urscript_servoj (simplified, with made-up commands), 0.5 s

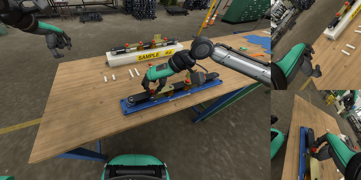R joints 80 57 -66 122 96 -66 -20, 420 -76 77, 1 0 -100, 17 99 0, 19, tips 15 29 125, 25 60 126, 7 66 126, -10 41 66, -21 40 60. L joints 110 73 -82 109 77 -75 37, 545 309 182, 0 0 -100, -100 1 0, 30, tips 16 -16 107, 16 -77 107, 6 -44 74, -10 -40 66, -22 -39 60. Torso joints 198. Base. Head 0 40. Camera 161 0 390, 64 0 -77, 0 -100 0
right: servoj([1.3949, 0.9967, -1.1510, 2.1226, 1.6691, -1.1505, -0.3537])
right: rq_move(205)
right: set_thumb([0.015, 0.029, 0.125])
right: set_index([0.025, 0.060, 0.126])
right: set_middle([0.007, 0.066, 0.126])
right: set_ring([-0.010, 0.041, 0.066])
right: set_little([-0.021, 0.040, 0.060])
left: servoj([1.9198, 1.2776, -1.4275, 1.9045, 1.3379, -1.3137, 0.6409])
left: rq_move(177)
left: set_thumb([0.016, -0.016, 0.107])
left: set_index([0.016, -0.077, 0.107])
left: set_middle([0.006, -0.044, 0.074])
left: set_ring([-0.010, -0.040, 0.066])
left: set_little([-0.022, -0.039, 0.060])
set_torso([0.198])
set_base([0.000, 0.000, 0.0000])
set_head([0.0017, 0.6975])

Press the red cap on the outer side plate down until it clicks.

right: servoj([1.3894, 0.9976, -1.1540, 2.1216, 1.6671, -1.1447, -0.3572])
right: rq_move(255)
right: set_thumb([0.016, 0.049, 0.119])
right: set_index([0.022, 0.047, 0.122])
right: set_middle([0.006, 0.057, 0.122])
right: set_ring([-0.010, 0.041, 0.063])
right: set_little([-0.021, 0.040, 0.057])
left: servoj([1.9200, 1.2765, -1.4275, 1.9025, 1.3382, -1.3137, 0.6400])
left: rq_move(175)
left: set_thumb([0.016, -0.015, 0.107])
left: set_index([0.016, -0.078, 0.107])
left: set_little([-0.021, -0.039, 0.060])
set_base([0.000, 0.000, 0.0001])
